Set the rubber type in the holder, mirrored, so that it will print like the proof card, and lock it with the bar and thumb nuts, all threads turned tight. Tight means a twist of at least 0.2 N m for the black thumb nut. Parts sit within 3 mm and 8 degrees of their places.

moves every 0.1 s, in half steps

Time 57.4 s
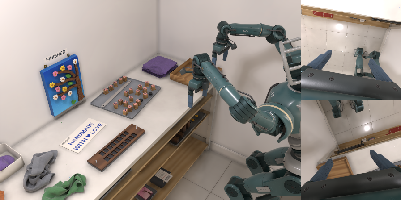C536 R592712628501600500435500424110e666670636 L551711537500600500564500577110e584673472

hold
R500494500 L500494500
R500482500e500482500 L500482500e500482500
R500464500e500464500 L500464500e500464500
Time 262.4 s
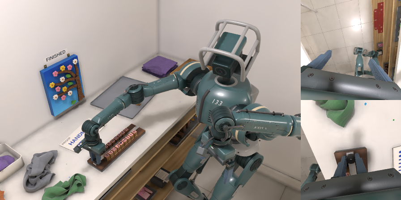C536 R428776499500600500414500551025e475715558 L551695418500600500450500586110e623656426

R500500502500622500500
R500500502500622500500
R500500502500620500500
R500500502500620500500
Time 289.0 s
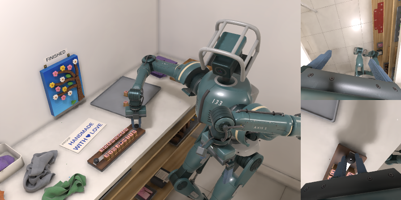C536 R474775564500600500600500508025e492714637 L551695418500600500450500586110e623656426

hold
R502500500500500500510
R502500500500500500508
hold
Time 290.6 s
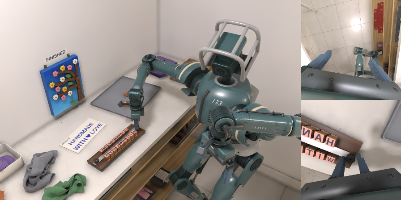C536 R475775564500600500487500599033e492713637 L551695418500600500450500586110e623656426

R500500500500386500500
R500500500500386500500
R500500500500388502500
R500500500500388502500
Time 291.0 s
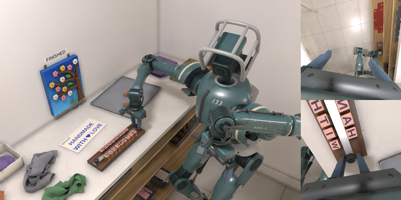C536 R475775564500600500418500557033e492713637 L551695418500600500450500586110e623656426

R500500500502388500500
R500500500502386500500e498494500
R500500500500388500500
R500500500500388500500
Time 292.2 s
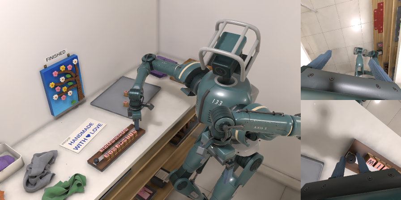C536 R475775564500600500525500403033e492712637 L551695418500600500450500586110e623656426

R500500500500452500500
hold
hold
R500500500500506500500
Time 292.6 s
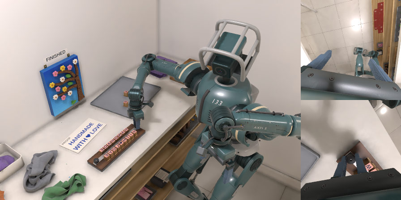C536 R475775564500600500545500411025e492712637 L551695418500600500450500586110e623656426

R500500500500532500500
R500500500500562500500
R498500500500590500500
R498500500500606500500
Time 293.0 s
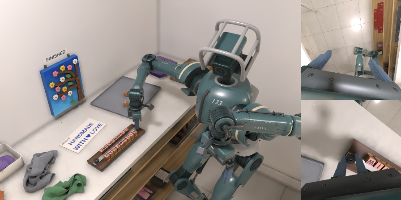C536 R475775564500600500506500400025e492713637 L551695418500600500450500586110e623656426

R498500502500612500500
R498500502500612500500
R498500502500612500500e500496502
R500500502500612500500
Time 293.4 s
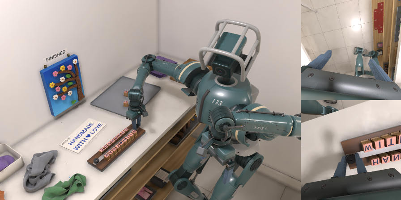C536 R475775563500600500432500427025e492713637 L551695418500600500450500586110e623656426

R500500504500614500500
R500500504500614500500
R500500504500614500500
R500500504500614500500
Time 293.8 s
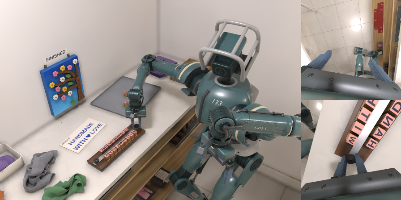C536 R474775563500600500400500501025e492713637 L551695418500600500450500586110e623656426

R502500504500612500500
R502500504500612500500
R502500504500614500500e500494500
R502500504500614500500
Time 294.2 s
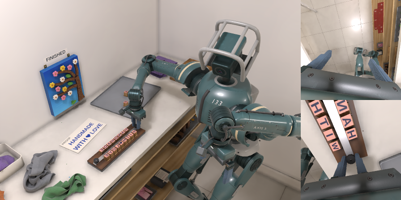C536 R474775563500600499425500566025e492713637 L551695418500600500450500586110e623656426

R504500504500614498500
R504500504500614498500
R504500502500612498500
R504500502500612498500
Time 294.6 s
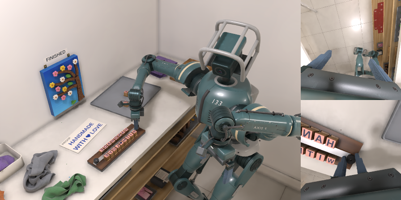C536 R474775564499600500508500600025e492714637 L551695418500600500450500586110e623656426

R504500502500614498500
R504500502498614498500
R504500500498612498500
R504500500498610500500e500494500
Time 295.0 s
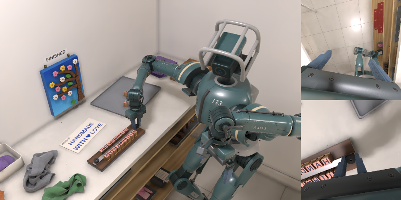C536 R474775564500600500572500569025e492714637 L551695418500600500450500586110e623656426

R504500500500600500500
R502500500500582500500
R502500500498548498500
hold
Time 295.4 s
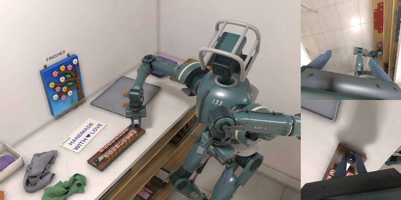C536 R474775564500600500600500509025e492714637 L551695418500600500450500586110e623656426

R502500500500502500500
hold
R502500500500500500500
R502500500500500500510
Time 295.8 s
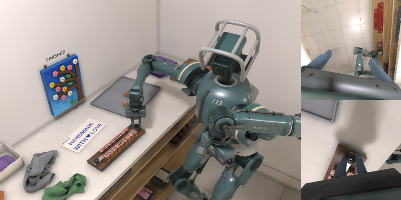C536 R474775564500600500600500507025e492714637 L551695418500600500450500586110e623656426

R502500500500500500508
hold
hold
R500500500500494500500
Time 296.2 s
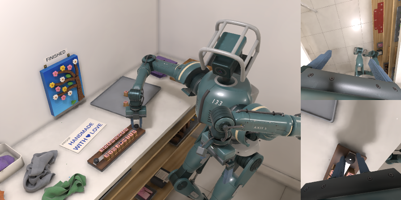C536 R475776564500600500600500507033e492714637 L551695418500600500450500586110e623656426

R500500500500468500500
R500500500500436500500
R498500500500410500500
R498500500500396500500
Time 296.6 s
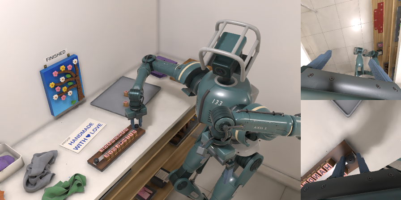C536 R475776564500600500584500555033e492714637 L551695418500600500450500586110e623656426

R500500500500390500500
R500500500500388500500
R500500500502388500500
R500500500502388500500
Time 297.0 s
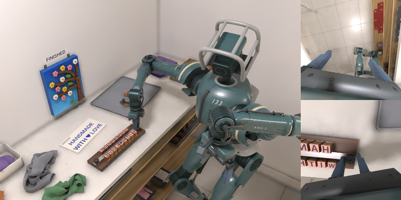C536 R475776564500600500517500599033e492714637 L551695418500600500450500586110e623656426

R500500500500386500500e498492498
R500500500500386500500
R500498500500386500500
R500500500500388500500
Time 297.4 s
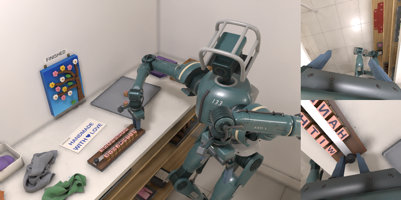C536 R475775564500600500439500579033e492713637 L551695418500600500450500586110e623656426

R500500500500388500500
R500500500500388500500
R500500500500388500500
R500500500500388500500
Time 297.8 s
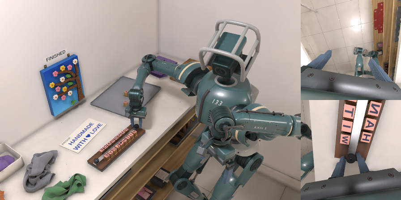C536 R475775564500600500400500510033e492713637 L551695418500600500450500586110e623656426

R500500500500386500500
R500500500500386500500
R500500500500388500500e498490498
R500500500500388500500
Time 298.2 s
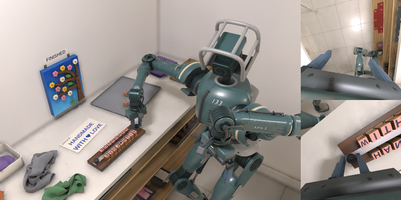C536 R475776564500600500419500441033e492713637 L551695418500600500450500586110e623656426

R500500500500388500500
R500502500502388500500
R500500500502386500500
R500500500500390500500
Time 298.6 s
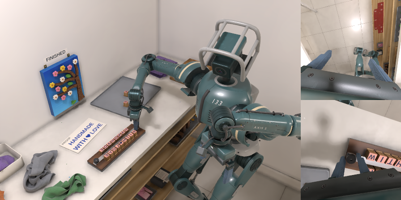C536 R475776564500600500498500400033e492712637 L551695418500600500450500586110e623656426

R500500500500402500500
R500500500500418500481
R500498500500452500500
R500500500500482500500
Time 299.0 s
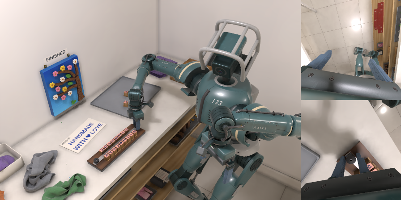C536 R475775564500600500545500411033e492712637 L551695418500600500450500586110e623656426

R500500500
hold
hold
R500500500500506500500
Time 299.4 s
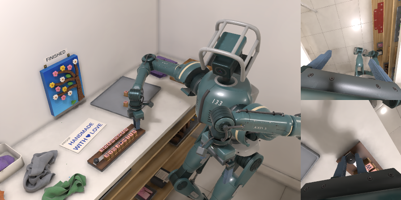C536 R475775564500600500545500411025e492712637 L551695418500600500450500586110e623656426

R500500500500532500500
R500500500500564500500
R500500500500590500500
R500500502500604500500
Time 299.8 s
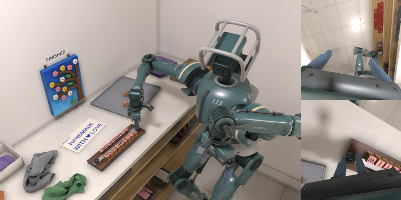C536 R475776564500600500496500400025e492713637 L551695418500600500450500586110e623656426

R500500502500610500500
R500500502500612500500e500496502
R500500502500614500500
R500500502500614500500
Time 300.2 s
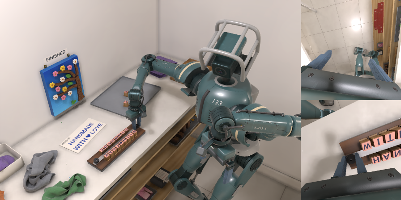C536 R475776563500600500424500435025e492713636 L551695418500600500450500586110e623656426

R500500502500614500500
R500500504498614500500
R500500504498614500500
R500500504500612500500
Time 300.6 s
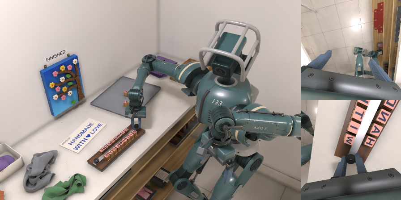C536 R474776563500600499401500511025e492713637 L551695418500600500450500586110e623656426

R502500504502612500500
R502500504502614500500e498492500
R502500504500612500500
R502500504500614498500
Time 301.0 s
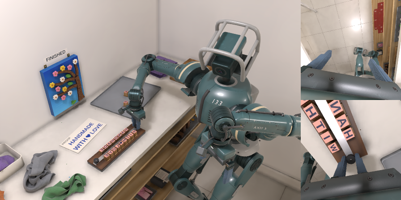C536 R474776563499600499432500574025e492713637 L551695418500600500450500586110e623656426

R504500504500614498500
R504500504500614498500
R504500502500612498500
R504500502500612498500
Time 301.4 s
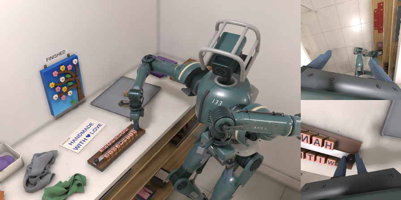C536 R474776564499600500508500600025e492713637 L551695418500600500450500586110e623656426

R504500502498614498500
R504500502498614500500
R504500500500614500500
R504500500500610500500
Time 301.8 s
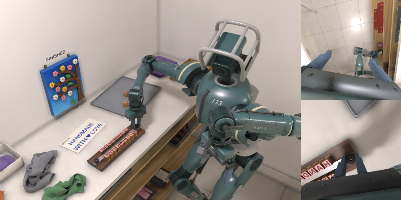C536 R474776564500600500579500561025e492714637 L551695418500600500450500586110e623656426

R502500500498598500500
R502500500498582500500
R502500500500548500500
R502500500500518500500
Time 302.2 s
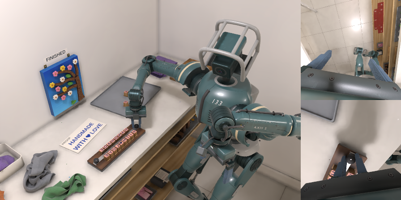C536 R474776564500600500600500509025e492715637 L551695418500600500450500586110e623656426

hold
hold
R502500500500500500510
R502500500500498500508e498492498
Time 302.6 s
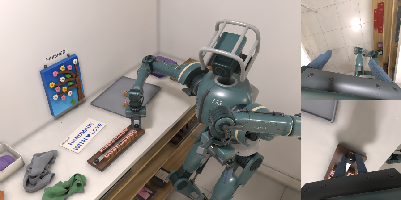C536 R475776564500600500600500507031e492715637 L551695418500600500450500586110e623656426

hold
hold
R500502500500496500500
R500500500500468500500
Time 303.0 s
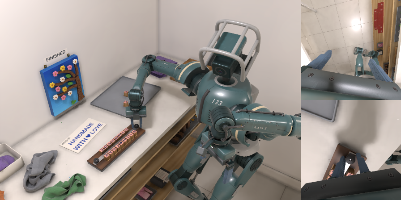C536 R475776564500600500599500511033e492714637 L551695418500600500450500586110e623656426

R500500500500436500500
R500500500500410500500
R500500500500396500500
R500500500500390500500
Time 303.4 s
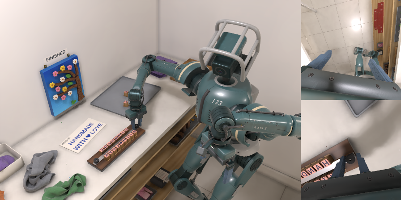C536 R475776564500600500571500571033e492714637 L551695418500600500450500586110e623656426

R500500500500388500500
R498500500500386500500
R498500500502386500500
R500500500502386500500
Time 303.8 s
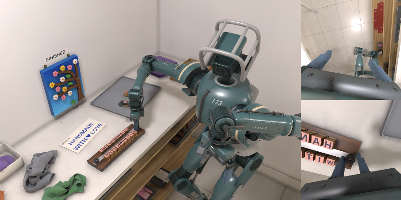C536 R475776564500600500496500600033e492714637 L551695418500600500450500586110e623656426

R500500500500388500500e498492498
R500500500500388500500
R500498500500388500500
R502500500500388500500
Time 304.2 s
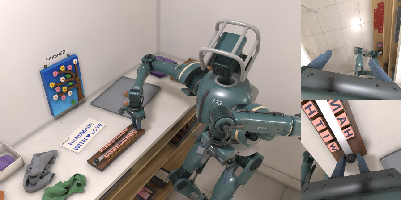C536 R475776564500600500425500566033e492713637 L551695418500600500450500586110e623656426

R500500500500386500500
R500500500500386500500
R500500500500386500500
R500500500500388500500
